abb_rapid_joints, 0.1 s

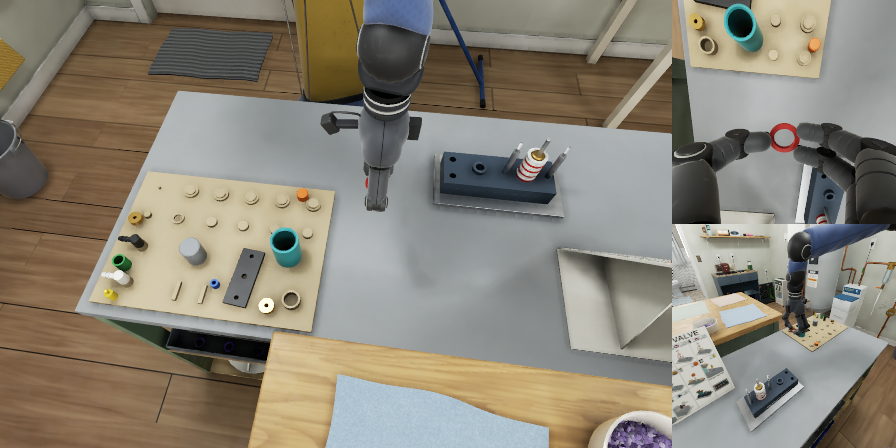R joints 106 30 -116 88 -73 14 -12, 865 -203 157, 0 0 -100, -93 37 0, 27, tips 0 -26 158, 15 23 160, -15 23 160. Torso joints 674. Base. Camera 1214 -357 704, -47 11 -88, 26 96 -2
MoveAbsJ [106.4,30.3,-115.7,87.7,-73.1,14.4,-11.7], vmax, fine, tool0;
g_MoveTo 26.8;
Set_thumb [0.0,-26.3,158.2];
Set_index [15.2,23.5,159.7];
Set_middle [-15.2,22.7,160.1];
Set_torso [673.7];
Set_base [0.0,0.0,0.0];

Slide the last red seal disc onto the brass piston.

MoveAbsJ [107.9,25.9,-117.2,87.6,-71.2,16.5,-7.2], vmax, fine, tool0;
g_MoveTo 12.0;
Set_thumb [0.0,-21.9,156.4];
Set_index [15.2,19.8,158.2];
Set_middle [-15.2,19.5,158.6];
